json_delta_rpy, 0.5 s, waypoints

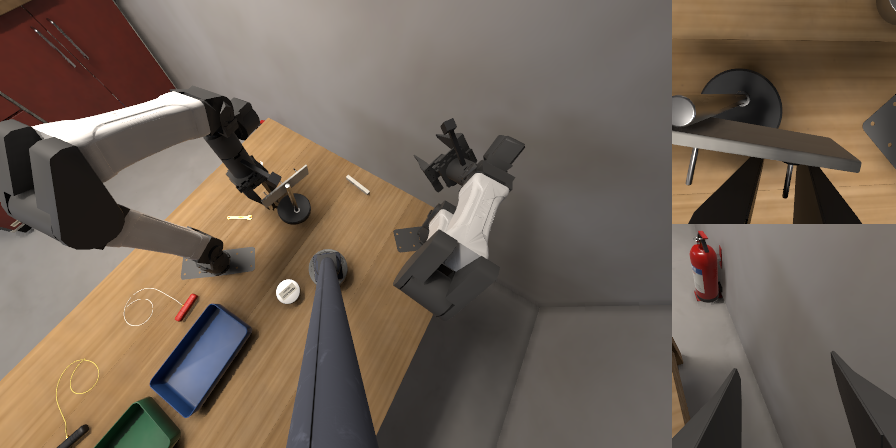R 284 -314 116, 81 16 -56, 45 -77 44, 75. L 177 127 98, -26 -19 -95, -61 79 1, 26. Camera -105 -7 619, 36 -5 -93, -13 -99 0

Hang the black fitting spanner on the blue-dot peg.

{"left": {"position": {"x": -4.6, "y": -2.7, "z": -0.1}, "rotation": {"roll": 0.1, "pitch": -0.1, "yaw": -0.1}}}
